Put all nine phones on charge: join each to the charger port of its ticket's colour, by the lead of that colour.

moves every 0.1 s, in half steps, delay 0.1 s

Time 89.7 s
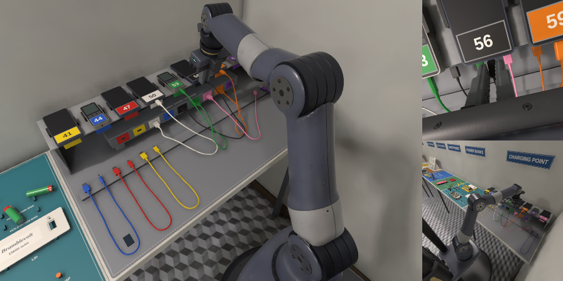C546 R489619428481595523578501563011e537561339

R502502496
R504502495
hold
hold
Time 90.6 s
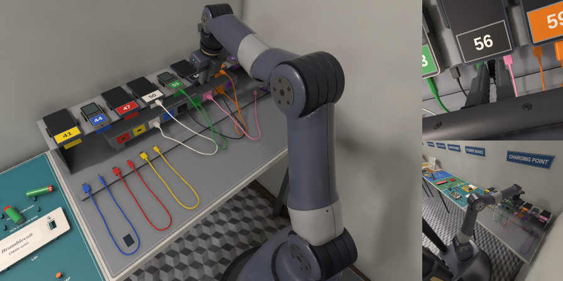C546 R488619429480595523578501563011e537561339

hold
hold
hold
hold
R495506506
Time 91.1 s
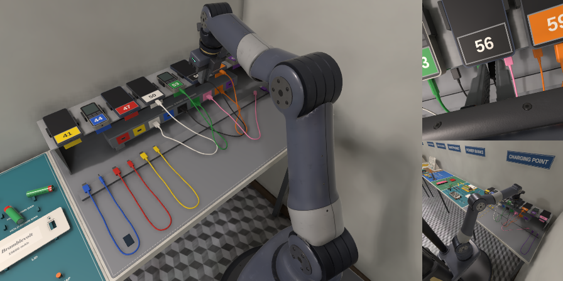C546 R488619429480595523578501563011e536562339

R502506499
R509504491506500505500
R513498484510500507500
R514492482519500513500
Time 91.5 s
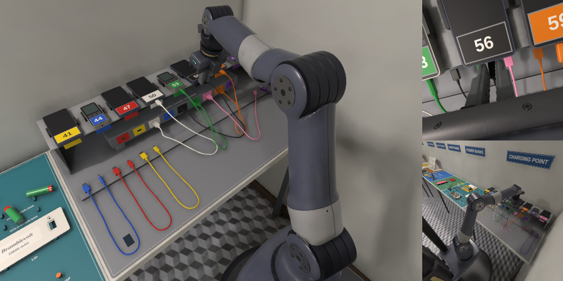C546 R488619429479595525578501563011e538560336

R511492487527500520500
R507492493529500524500
R502492496529500524500
R500492500529500524500
